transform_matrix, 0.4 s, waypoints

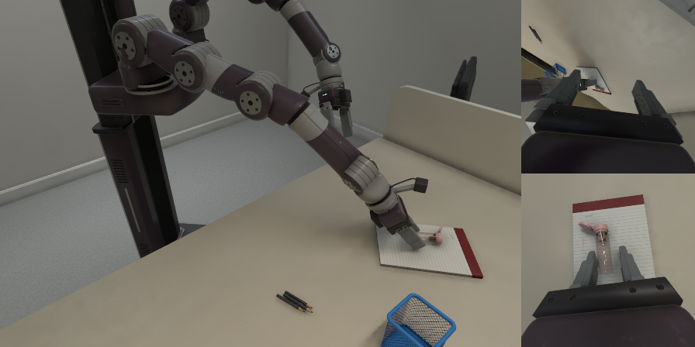R 723 -373 29, 66 -4 -75, -1 -100 4, 40. L 556 -107 158, 21 -55 -81, 55 75 -37, 94. Camera 450 -977 604, -12 82 -56, 99 12 -3
right matrix: 0.749 -0.008 0.663 0.723 0.022 -0.999 -0.037 -0.373 0.663 0.042 -0.748 0.029; gripper: 0.040
left matrix: -0.811 0.548 0.206 0.556 0.367 0.750 -0.550 -0.107 -0.456 -0.370 -0.810 0.158; gripper: 0.094

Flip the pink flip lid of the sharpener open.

right matrix: 0.747 -0.009 0.665 0.718 0.022 -0.999 -0.038 -0.372 0.664 0.043 -0.746 0.037
left matrix: -0.812 0.546 0.209 0.555 0.362 0.751 -0.553 -0.107 -0.458 -0.373 -0.807 0.158
